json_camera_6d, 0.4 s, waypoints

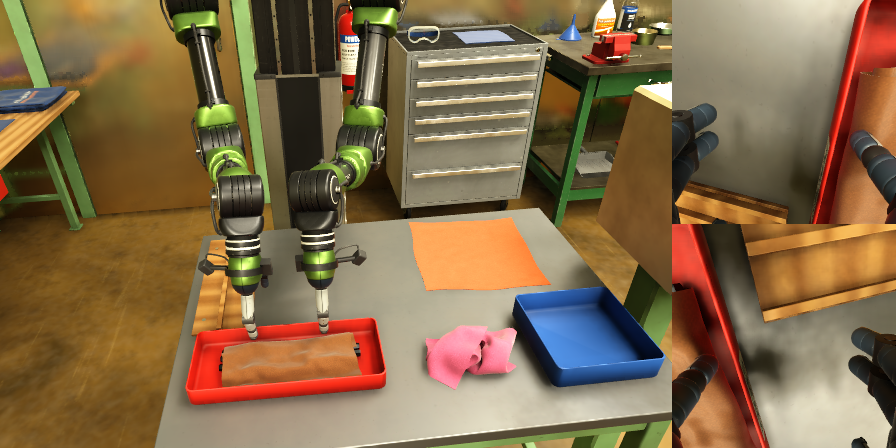R -155 158 963, 4 69 72, -1 -72 69, 100, tips 0 -59 146, 12 58 147, -12 57 147. L -28 149 970, 2 69 72, 8 72 -69, 100, tips 0 59 146, 12 -58 147, -12 -58 147. Base. Camera 1560, -4 -84 -54
{"right": {"position": [-0.155, 0.158, 0.963], "rotation": [-0.999, 0.035, 0.017, -0.014, -0.720, 0.694], "gripper": 0.100, "thumb": [0.000, -0.059, 0.146], "index": [0.012, 0.058, 0.147], "middle": [-0.012, 0.057, 0.147]}, "left": {"position": [-0.028, 0.149, 0.970], "rotation": [0.997, -0.069, 0.041, 0.078, 0.717, -0.693], "gripper": 0.100, "thumb": [0.000, 0.059, 0.146], "index": [0.012, -0.058, 0.147], "middle": [-0.012, -0.058, 0.147]}, "base": [0.000, 0.000, 0.000]}

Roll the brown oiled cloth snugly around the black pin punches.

{"right": {"position": [-0.156, 0.161, 0.972], "rotation": [-0.999, 0.035, 0.017, -0.014, -0.720, 0.694], "gripper": 0.100, "thumb": [0.000, -0.059, 0.146], "index": [0.012, 0.058, 0.147], "middle": [-0.012, 0.058, 0.147]}, "left": {"position": [-0.028, 0.152, 0.979], "rotation": [0.997, -0.069, 0.041, 0.078, 0.717, -0.692], "gripper": 0.100, "thumb": [0.000, 0.059, 0.145], "index": [0.012, -0.057, 0.146], "middle": [-0.012, -0.058, 0.147]}, "base": [0.000, 0.000, 0.000]}
